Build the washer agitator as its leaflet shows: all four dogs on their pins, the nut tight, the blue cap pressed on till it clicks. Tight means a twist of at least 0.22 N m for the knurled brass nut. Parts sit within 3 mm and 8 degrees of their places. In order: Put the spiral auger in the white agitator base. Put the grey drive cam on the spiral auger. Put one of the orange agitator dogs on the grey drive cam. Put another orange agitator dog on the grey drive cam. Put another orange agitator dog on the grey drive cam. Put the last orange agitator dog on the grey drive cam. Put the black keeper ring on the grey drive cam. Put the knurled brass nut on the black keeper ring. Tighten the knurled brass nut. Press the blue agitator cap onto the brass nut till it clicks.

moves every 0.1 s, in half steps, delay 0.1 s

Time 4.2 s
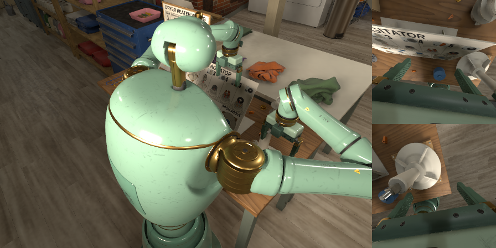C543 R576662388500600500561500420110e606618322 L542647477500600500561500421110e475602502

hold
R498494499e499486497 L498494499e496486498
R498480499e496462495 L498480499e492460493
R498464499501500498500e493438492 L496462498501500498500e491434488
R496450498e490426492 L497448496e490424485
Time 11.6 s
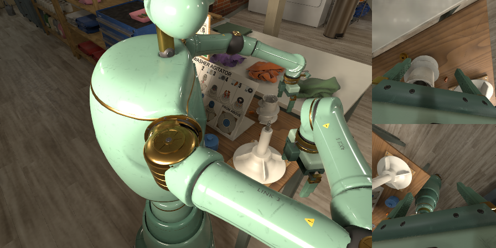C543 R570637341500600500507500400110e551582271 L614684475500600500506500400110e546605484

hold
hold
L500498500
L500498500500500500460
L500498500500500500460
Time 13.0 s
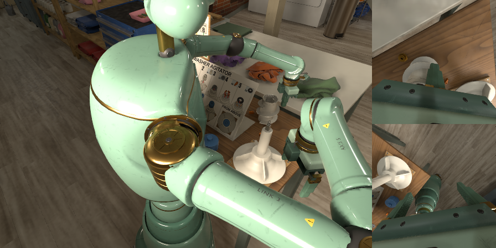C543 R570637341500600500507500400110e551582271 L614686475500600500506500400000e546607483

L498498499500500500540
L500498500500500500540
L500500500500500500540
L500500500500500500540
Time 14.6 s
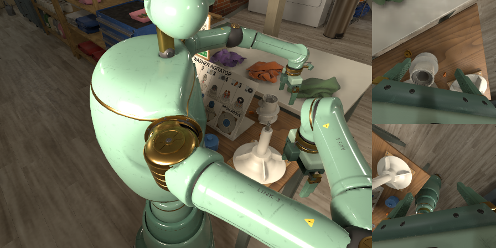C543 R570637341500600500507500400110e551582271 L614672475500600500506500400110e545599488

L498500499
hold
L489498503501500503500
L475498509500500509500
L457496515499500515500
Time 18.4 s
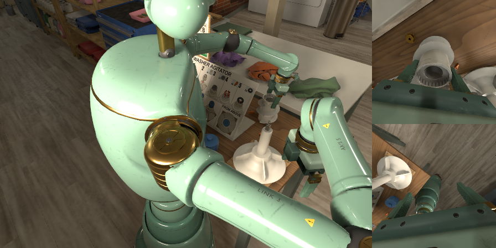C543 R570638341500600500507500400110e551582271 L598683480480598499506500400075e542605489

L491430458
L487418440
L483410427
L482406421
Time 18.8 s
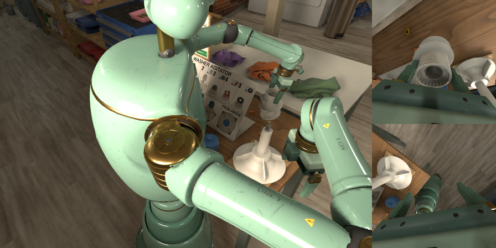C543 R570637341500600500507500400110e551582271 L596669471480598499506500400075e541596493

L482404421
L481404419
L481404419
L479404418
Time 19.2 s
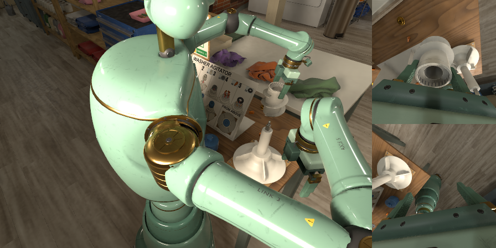C543 R570637341500600500507500400110e551582271 L593649454481598499507500400075e542586492

L478404419
L474406422
L471410425
L472420434
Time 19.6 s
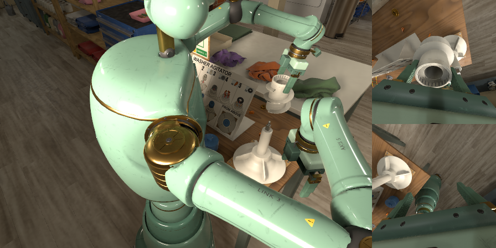C543 R570637341500600500507500400110e551582271 L588630438480598499507500400075e544573487

L477432446
L484448459
L489464471
L493480484
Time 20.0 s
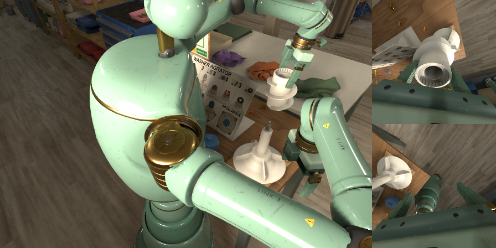C543 R570637341500600500507500400110e551582271 L584618428480598499507500400075e545564482

hold
hold
L500498500
L499498497
L492496486
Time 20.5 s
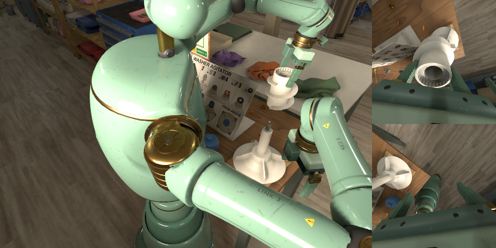C543 R570637341500600500507500400110e551582271 L584617427480598498507500400075e545562480

L483496473
L476498461500502500500
L473498453
L471498450
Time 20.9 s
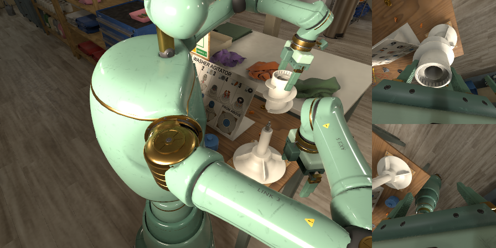C543 R570637341500600500507500400110e551582271 L580617420480598499506500400075e546561478

L471500450
L470506451
L472514455
L481532469
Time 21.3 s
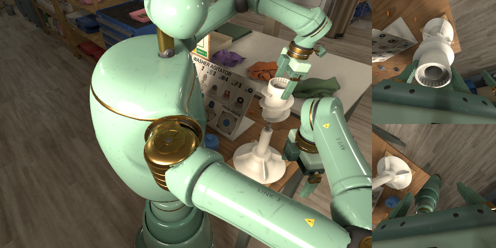C543 R570637341500600500507500400110e551582271 L575618410480598499506500400075e548560473

L489546483
L497550494
L498546499
L499538502
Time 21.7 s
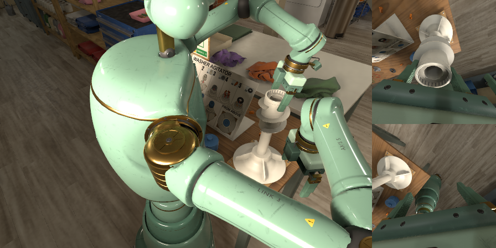C543 R570637341500600500507500400110e551582271 L573627406480598498506500400075e551564471

L500532500
L498534499
L498542499
L498548499
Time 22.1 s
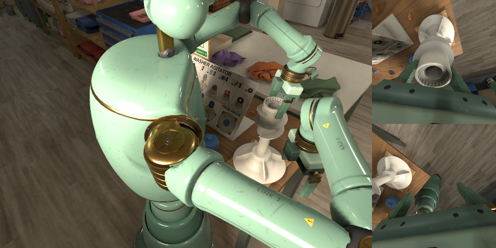C543 R570637341500600500507500400110e551582271 L573635407480598499506500400075e552569471

L499552497
L499554497
L499556497
L499554497
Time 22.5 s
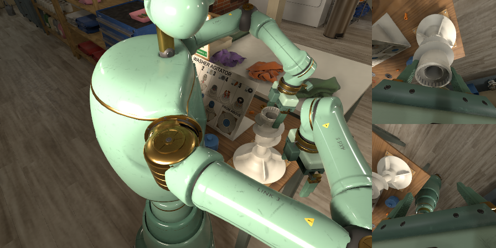C543 R570637341500600500507500400110e551582271 L573647407480598499506500400075e554576471

L499554497
L499552497
L499550497
L499538497
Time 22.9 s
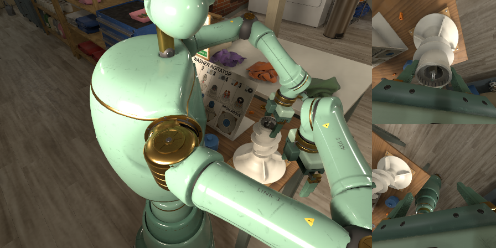C543 R570637341500600500507500400110e551582271 L572659407480598499506500400075e555583471

L499526497
L500512496
hold
hold
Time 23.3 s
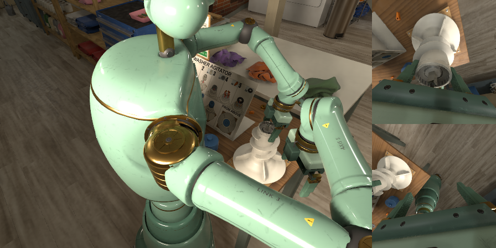C543 R570637341500600500507500400110e551582271 L572664407480598499506500400075e555588470

hold
hold
L502502496500500500525
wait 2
L500498500
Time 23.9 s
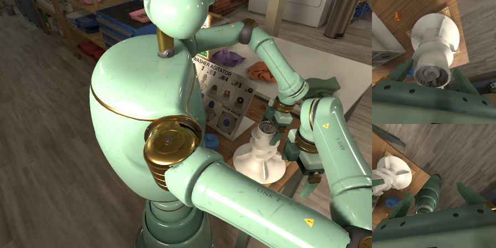C543 R570638340500600500507500400110e551582270 L573664406480598499505500400100e555588470

hold
hold
L498496499
L498482499
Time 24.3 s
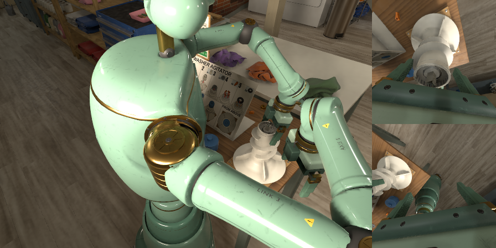C543 R570637341500600500507500400110e551582271 L573664406480598499505500400100e555588470

L496462503
L491442509500504500500
L479432518501510498460
L457442536501516498460
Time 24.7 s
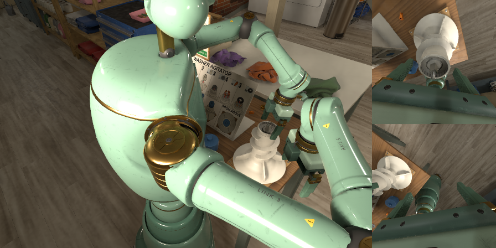C543 R570637341500600500507500400110e551582271 L572655407481598499504500400098e555583471

L438460555499522497467
L429492566499524497500e459500571
L428520570501524498500e458520568
L431542567501524498500
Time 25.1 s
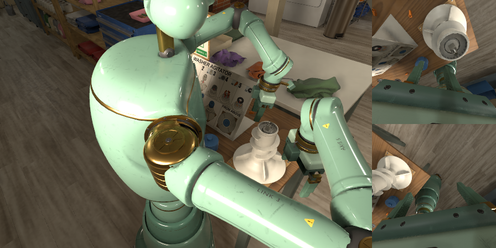C543 R570637341500600500507500400110e551582271 L559650419484599501489499401050e548578483

L439556562501526498500
L444568556501526498500
L448574553499524497500
L454580550499524497500
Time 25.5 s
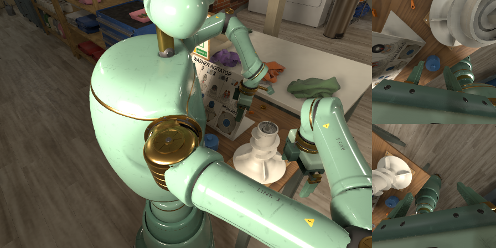C543 R570637341500600500507500400110e551582270 L547662431486599504471500404050e539586495

L457582545499524497500
L464578540499522497500
L470570534499520497500
L478556524499514497500
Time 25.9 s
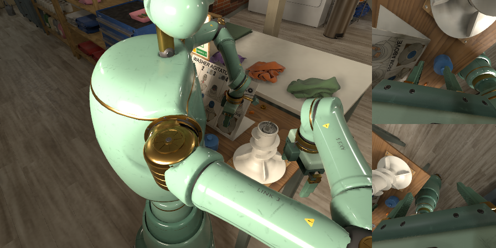C543 R570637341500600500507500400110e551582270 L539679440488599505455500411050e530598503

L486538517499510497500
L492520510
hold
L498500499500500500500
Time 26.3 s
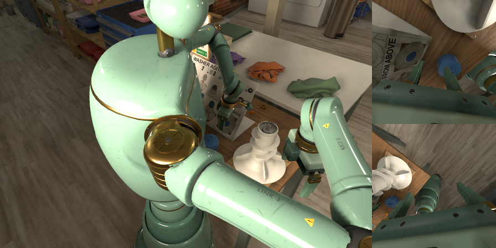C543 R570637341500600500507500400110e551582271 L536686444490599506450500414050e525603505

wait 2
B494502509
B484505526
B473508544
L494498503 B465510557
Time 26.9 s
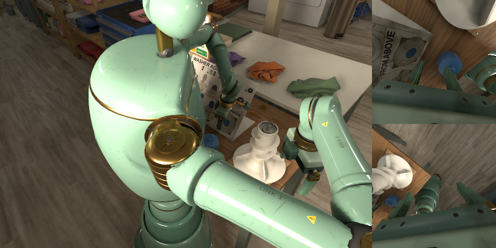C543 R569638344500600500510500400110e552582274 L532686446489599506452500412050e518603507

B461510563
B461510563
B465509556
B473508543
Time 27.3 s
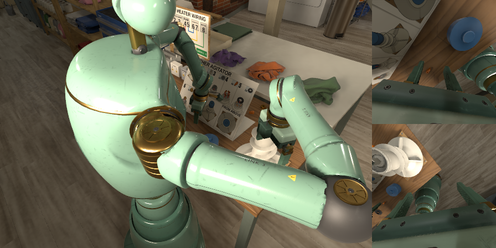C543 R557637364500600500527500404110e553582292 L503686458489599504468500405050e480603515

B483505527
hold
hold
hold
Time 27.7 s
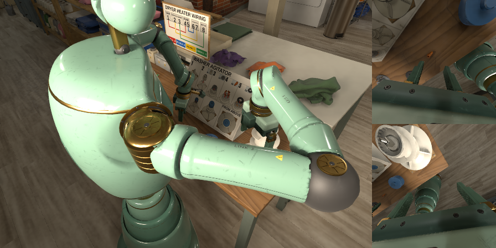C543 R549637373501600500535500406110e553582300 L487686461489599502477500403050e460603517

hold
hold
L491498513500504500500
L483498532499510497500
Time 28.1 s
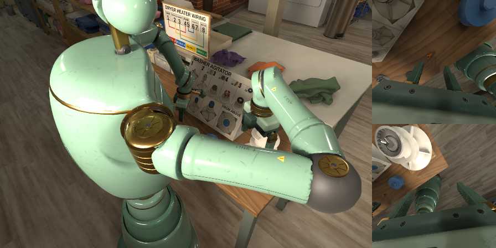C543 R550637373500600500535500406110e553582300 L488686461489599503477500403050e460603517

L469494552499516497500
L461492567499522497500
L452488583499528497500
L446484594498532495500
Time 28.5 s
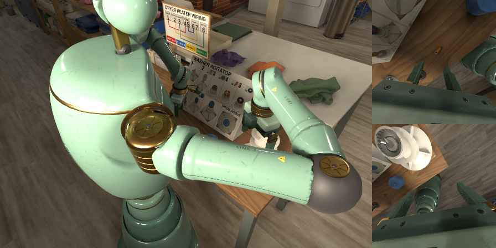C543 R550637373500600500535500406110e553582300 L482685471491600503466500406050e446600520

L442484601498534495500
L441488604498534495500
L440494606499534497500
L440500606499536497500
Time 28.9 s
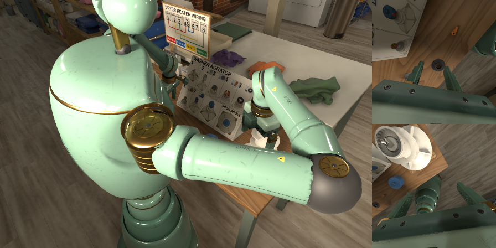C543 R550637373500600500535500406110e553582300 L471682492495600503445500416050e417593519

L441510604497536496500e416484465
L440520602497534496500e438492468
L444534597497534496500e467498482
L449546588497534496500e489502494
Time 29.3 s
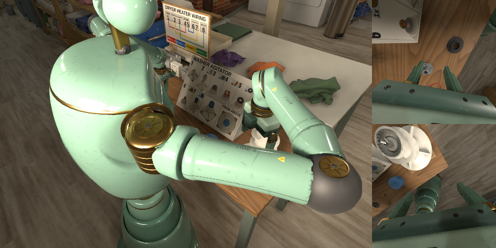C543 R550637372500600500535500406110e553582300 L458684514498600502426500433050e399589511

L463556567499530497500
L476560544499524497500
L488554521501514498500
L496540507500506500500
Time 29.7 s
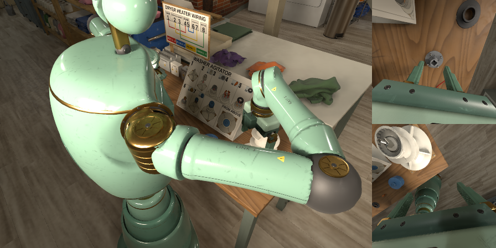C543 R550637373500600500535500406110e553582300 L449695528500600500414500449050e400590512

L500522500
hold
hold
L499498497
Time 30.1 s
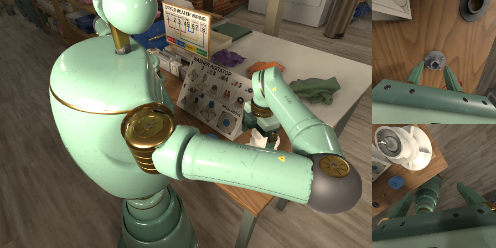C543 R550637373500600500535500406110e553582300 L449701529500600499412500452050e405591514

L499500497
L499510497
L499518497503502499500
L499524497
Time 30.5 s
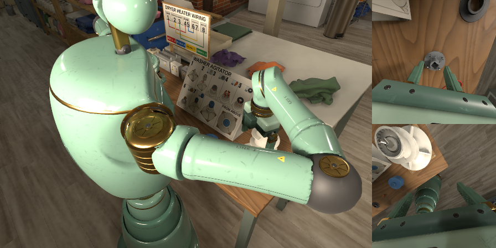C543 R550637372500600500535500406110e553581300 L449702529500600500412500452050e405591514

L499528497
L498526499
L500520500
L500512500
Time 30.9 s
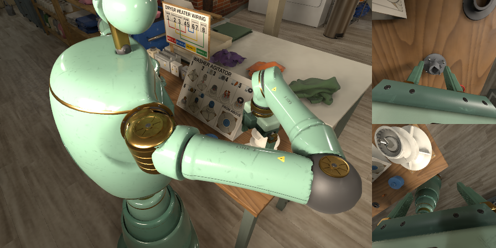C543 R550637373500600500535500406110e553582300 L449707529500600501412501453050e410593516

hold
hold
L498498499500500500460
L500498500500500500460
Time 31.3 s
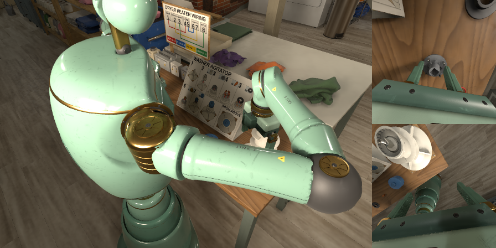C543 R550637373500600500535500406110e553582300 L449709529500600501412501453050e411593517

L500498500500500500465
L500500500
hold
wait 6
L497502501
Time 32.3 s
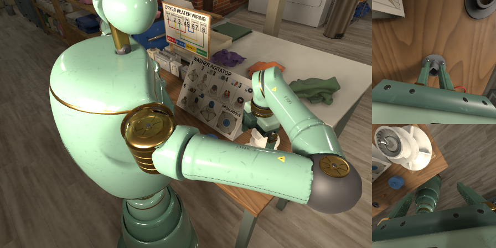C543 R550637373500600500535500406110e553582300 L449709529500600501412501453024e411593517

hold
hold
hold
L501484498
L507466492
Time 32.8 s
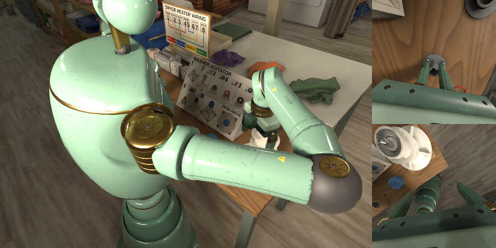C543 R550637372500600500535500406110e553582300 L449709529500600500412500453024e411593517

L525456475500494500500
L548454454500490500500
L571452436499488502500
L582452426497486501500
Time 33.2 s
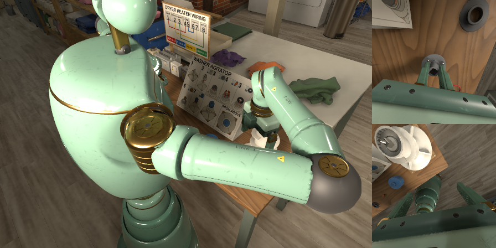C543 R550637372500600500535500406110e553582300 L454701524500600501414501449024e407591515

L587450420498486499500
L588450418500486500500
L588450418499484502500
L588452418497484501500
